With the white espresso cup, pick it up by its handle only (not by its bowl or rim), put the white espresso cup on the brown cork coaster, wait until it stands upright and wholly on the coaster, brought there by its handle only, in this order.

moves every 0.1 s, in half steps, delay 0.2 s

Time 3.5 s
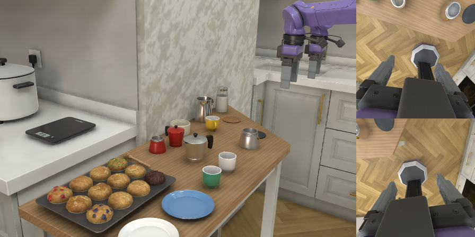C520 R640588633500600500548500587094e722514639 L591577553500600500548500588094e648516491

hold
B501500504
B504500514
B509500529
L497502497 B514501544
R494502498 B518501557
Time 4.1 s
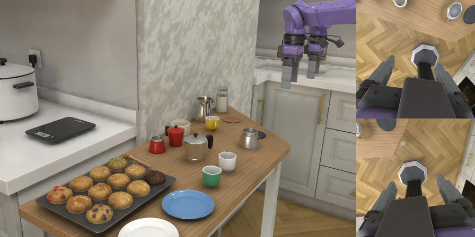C520 R638587631500600500546500589094e720514639 L591577551500600500546500589094e648516490

R495502496 B520501566
R497500497 L499500496 B522501572
B524502578
R501498498 B525502580
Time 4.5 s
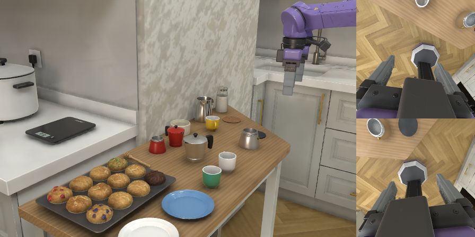C520 R622588621500600500534500594094e701514641 L586577535500600500534500594094e652517482

B524502577
B522502571
B520501564
B517501553
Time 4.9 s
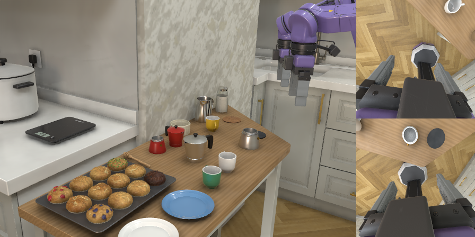C520 R597588598500600500509500600094e673514637 L584577505500600500509500600094e660517472

L503498503 B513501541
R503500503 B509500528
L501500504 B504500513
R503500505
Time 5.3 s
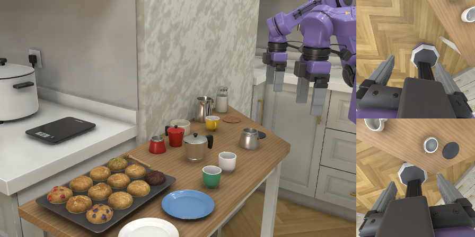C520 R586588582500600500495500600094e653514631 L587577488500600500495500600094e667517466

L501498504
hold
hold
hold
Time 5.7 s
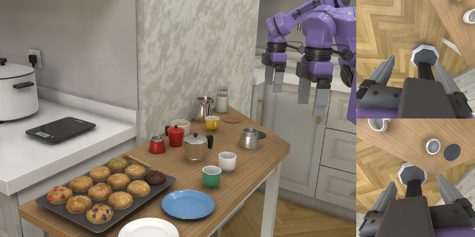C520 R586588581500600500494500600094e651514630 L587577488500600500494500600094e668516465

hold
hold
hold
R489508495500490500460
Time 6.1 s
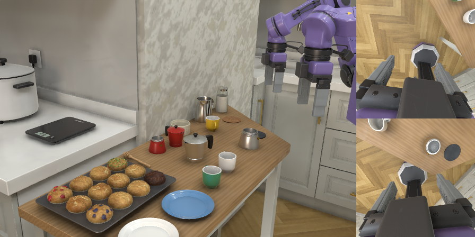C520 R585588581500600500494500600094e651514630 L587577487500600500494500600094e668516466

R474516488500478500460
R460528481500466500460
R451532477500458500488
R447536473500454500500
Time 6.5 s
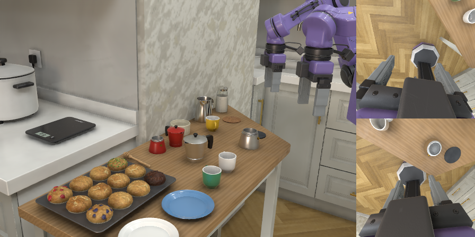C520 R584589581500600500490500599058e649515630 L587577488500600500494500600094e668516466

R447538475500454500500
R447538475499452502500
R447538475499452502500
R447540473499452502500
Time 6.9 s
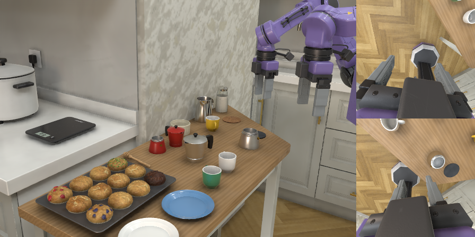C520 R575595576501600500463500593046e639520628 L587577487500600500494500600094e668516466

R449540474499454502500
R449542476499454502500
R449542476499452502500e446550486
R451544477500452500500
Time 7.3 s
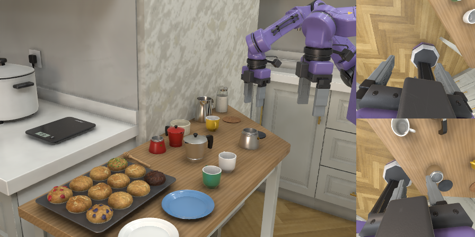C520 R568601573500600500442500582046e630526625 L587577487500600500494500600094e668516466

R451544477500452500500
R451546477498454501500
R453546477498454501500
R455548478499452502500
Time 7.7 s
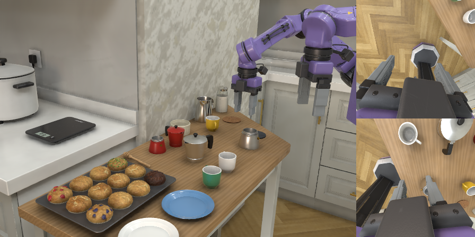C520 R558608568501600501421500561046e621534622 L587577487500600500494500600094e668516466

R456550478499452502500
R456552480499452502500
R458554479499452502500
R462556482499452502500
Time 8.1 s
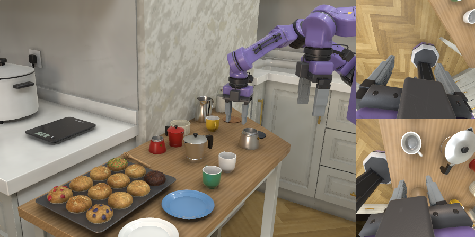C520 R552615565500600500409500541046e615543618 L587577487500600500494500600094e668516466

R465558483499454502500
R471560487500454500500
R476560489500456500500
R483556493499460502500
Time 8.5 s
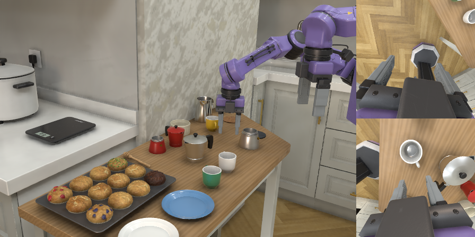C520 R545625562500600500401500512046e610553613 L587577487500600500494500600094e668516466

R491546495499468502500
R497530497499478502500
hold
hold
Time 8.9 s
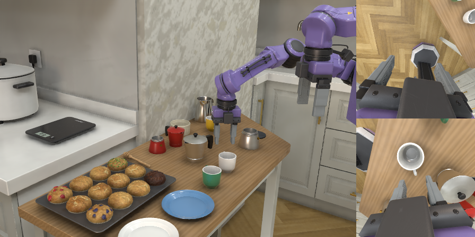C520 R542634561500600500400500490046e608561610 L587577487500600500494500600094e668516466

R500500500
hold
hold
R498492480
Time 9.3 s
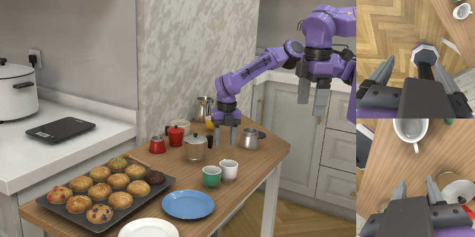C520 R542635560500600500401500487046e607562610 L587577487500600500494500600094e668516466

R496484459500498500500
R495480434500496500500
R494486425
R494500431500496500500
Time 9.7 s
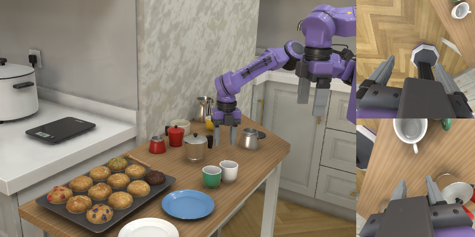C520 R542634558500600500401500487046e608563608 L587577488500600500494500600094e668516466

R495516448500496500500
R496518472
R500512487
hold
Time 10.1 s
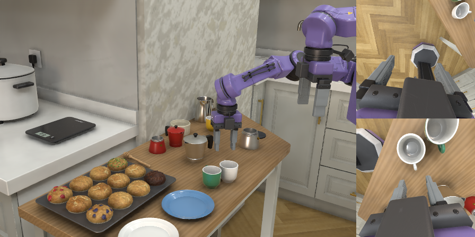C520 R540634547500600500401500484046e609570595 L587577487500600500494500600094e668516466

hold
R500500500
hold
R499508496
R498522485500498500500
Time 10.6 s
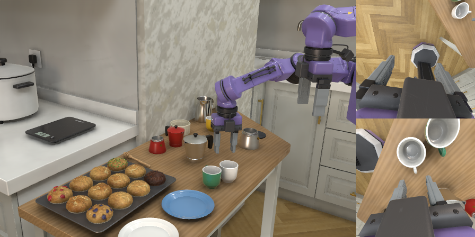C520 R541635546500600500401500484046e610572593 L587577487500600500494500600094e668516466

R500538481
R498550485
R499552491
R499548498
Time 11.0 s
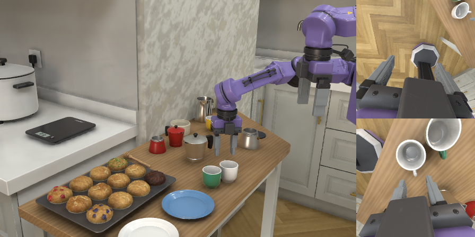C520 R540638544500600500401500483046e610576589 L587577488500600500494500600094e668516466

R500534500
hold
R500508500
hold
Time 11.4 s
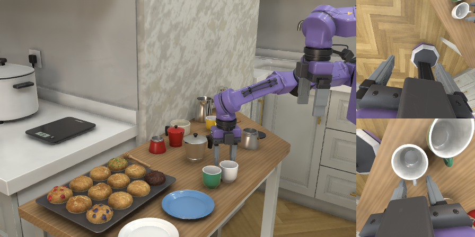C520 R540646543500600500401500483046e612583586 L587577487500600500494500600094e668516466

hold
hold
R500500500500500500460
R500498500500500500460
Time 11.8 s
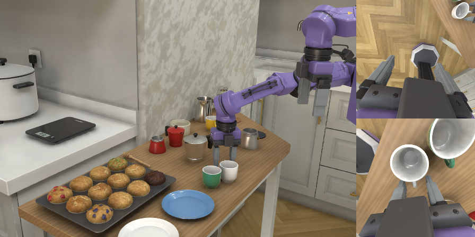C520 R540647543500600500401500483046e612583586 L587577487500600500494500600094e668516466

R500498500500500500460
R500498500500500500486
hold
hold
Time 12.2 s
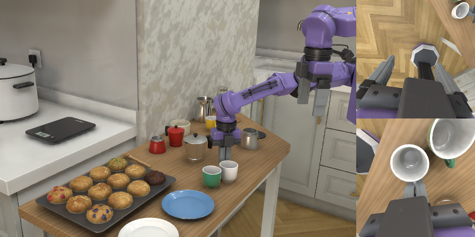C520 R540647543500600500401500483007e612584585 L587577487500600500494500600094e668516466

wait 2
R501480502
R502460507
R504438520
R511424539e477406583
R517422568500506500500e481392609
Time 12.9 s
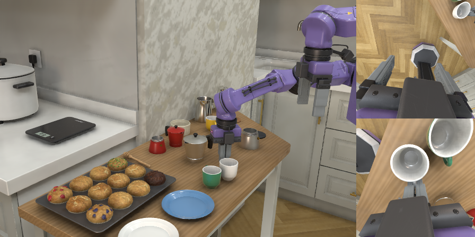C520 R540643543500600500401500483007e611581587 L587577487500600500494500600094e668516466

R526428594500512500500e489392631
R532440614500522500500
R536454628498530499500
R538466635499536498500
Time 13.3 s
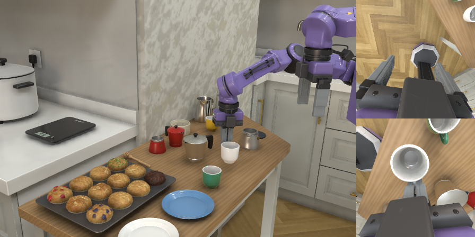C520 R543632554499600501401499487007e608564602 L587577487500600500494500600094e668516466

R538476637499538498500
R537482639499538498500
R537486639501540498500e543460612
R537490639501540498500
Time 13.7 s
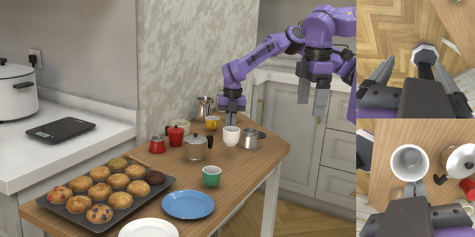C520 R548626575499600500400499506007e612550624 L587577487500600500494500600094e668516466

R536492641501540498500
R536494641501540498500
R536496641501540498500
R537498639501540498500e562494590
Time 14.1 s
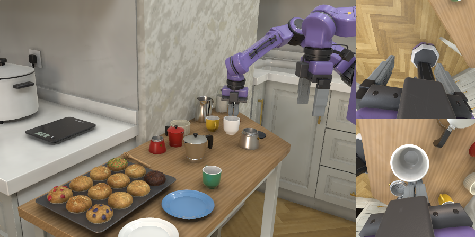C520 R554624598499600500404499527007e619544642 L587577487500600500494500600094e668516466

R537498639501540498500e563502588
R536500641501540498500
R536502641501540498500
R536504641501540498500
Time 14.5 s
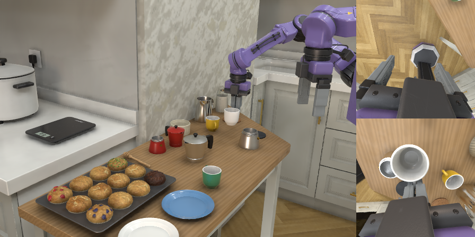C520 R560624617499600500411499546007e629542656 L587577487500600500494500600094e668516466

R535504640500540500500
R535506640500540500500e568526565
R535508640500540500500e565532560
R536512641502540499500e563536555
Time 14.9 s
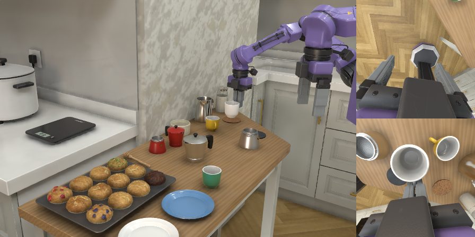C520 R566624642499600499425500566007e641544668 L587577487500600500494500600094e668516466

R536516641502538499500e559536547
R536522636502534499500e554540544
R533528631501530498500e547542537
R529540616501520498500e536544532
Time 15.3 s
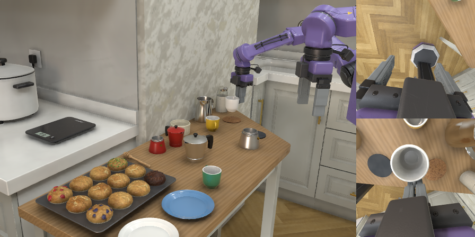C520 R572626665499600500441500581007e651549678 L587577488500600500494500600094e668517466

R525550597e523546526
R517556568
R511552541
R505536518
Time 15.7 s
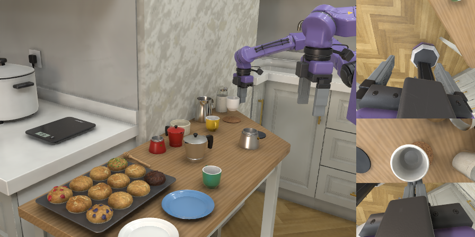C520 R576632681500600499450501586007e658556683 L587577488500600500494500600094e668516466

R502520507
hold
hold
hold
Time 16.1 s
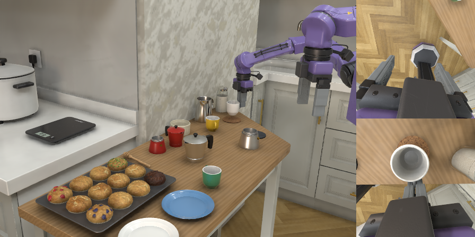C520 R578639686500600500450500587007e658560685 L587577488500600500494500600094e668516466

R499510502
R498520501
R498528501
R499530502
R499526502
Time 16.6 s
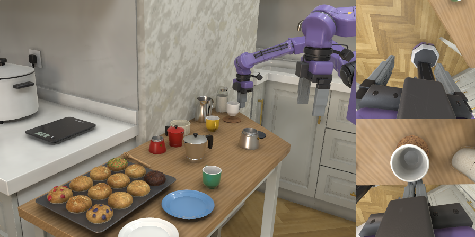C520 R578640686500600500450500587007e658560685 L587577488500600500494500600094e668516466

R500520500
R500512500
hold
hold
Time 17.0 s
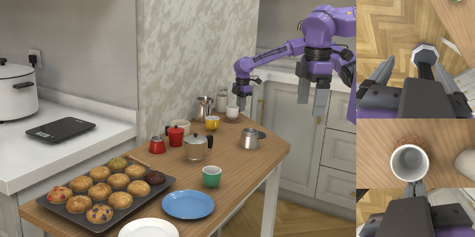C520 R577645687500600500450500587007e656562685 L587577488500600500494500600094e668516466

hold
hold
R500502500500500500530
hold
hold
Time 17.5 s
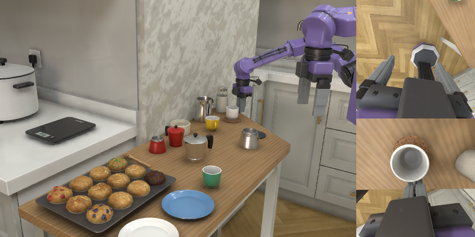C520 R577645687500600500450500587007e656562685 L587577487500600500494500600094e668516466

hold
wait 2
R504478501e511500504
R508454502e522494505
R513428506
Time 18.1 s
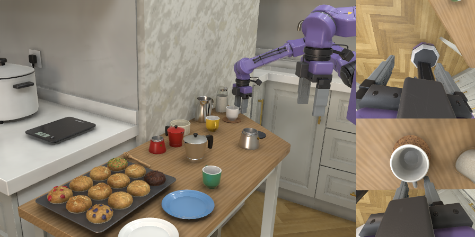C520 R577646687500600500450500587037e656562685 L587577487500600500494500600094e668516466

R519416508e522434484
R526408510e503366442
R533400516e488322402
R535398521e484330382
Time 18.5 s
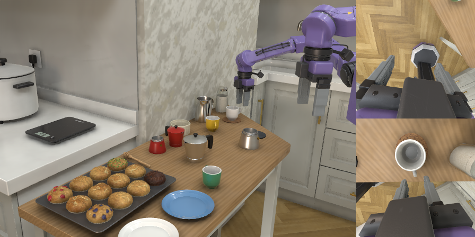C520 R579635687499600500450500587037e660559685 L587577488500600500494500600094e668516466

R533402523e486366387
R524424518e491414414
R515454513e495454448
hold
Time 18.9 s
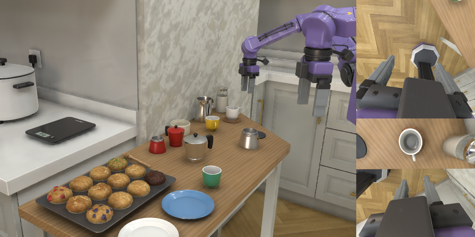C520 R585619690499600500450500587037e659533669 L587577487500600500494500600094e668516466

hold
hold
hold
hold
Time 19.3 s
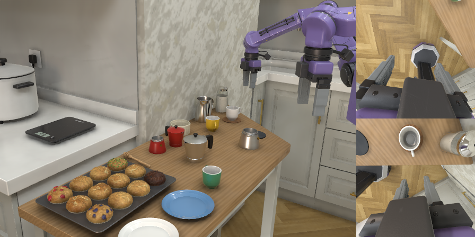C520 R586615691499600500450500587037e658527663 L587577488500600500494500600094e668517466

hold
hold
hold
hold
R500500500
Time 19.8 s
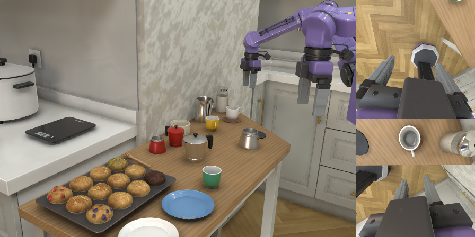C520 R586615691500600500450500587037e658527663 L587577487500600500494500600094e668517466

hold
hold
hold
hold
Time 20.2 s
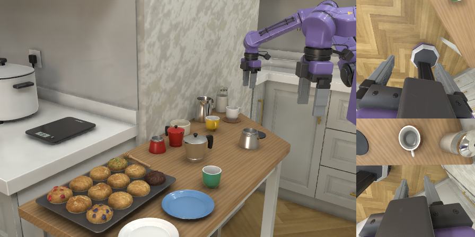C520 R586615691500600500450500587037e658527663 L587577487500600500494500600094e668517466

done
